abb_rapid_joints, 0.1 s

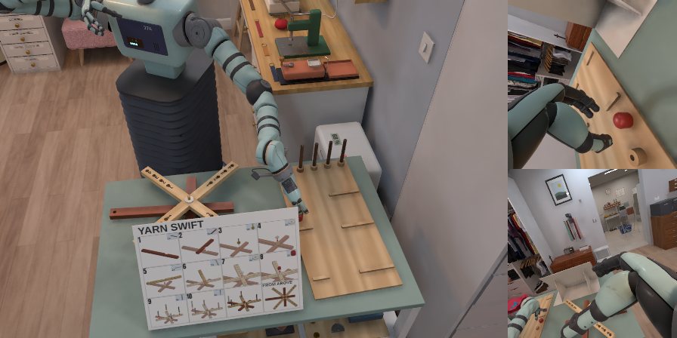R joints 109 56 -48 132 -135 73 -60, 342 72 499, -2 91 -42, 100 4 4, 81, tips 13 -10 103, 18 89 104, 3 90 105. L joints 34 63 -6 51 46 -78 43, 471 734 71, -29 29 -91, -72 -70 1, 37, tips 13 -15 105, 20 -64 106, 5 -64 105. Torso joints 253. Base. Camera 1385 941 1185, -65 -26 -72, -36 93 -1
T_ROB_R: MoveAbsJ [108.7,56.4,-48.1,132.0,-134.7,73.1,-60.4], vmax, fine, tool0;
T_ROB_R: g_MoveTo 80.6;
T_ROB_R: Set_thumb [12.6,-10.3,103.3];
T_ROB_R: Set_index [17.8,89.0,104.3];
T_ROB_R: Set_middle [3.4,89.6,105.3];
T_ROB_L: MoveAbsJ [33.8,63.2,-5.7,50.8,45.5,-77.7,42.9], vmax, fine, tool0;
T_ROB_L: g_MoveTo 36.8;
T_ROB_L: Set_thumb [12.7,-14.5,104.5];
T_ROB_L: Set_index [20.2,-63.9,105.5];
T_ROB_L: Set_middle [5.4,-64.0,105.1];
Set_torso [252.9];
Set_base [0.0,0.0,0.0];

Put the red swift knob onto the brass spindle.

T_ROB_L: MoveAbsJ [33.9,62.7,-6.0,50.3,44.9,-76.9,43.0], vmax, fine, tool0;
T_ROB_L: Set_thumb [12.9,-14.9,104.5];
T_ROB_L: Set_index [20.2,-63.7,105.5];
T_ROB_L: Set_middle [5.4,-63.9,105.1];
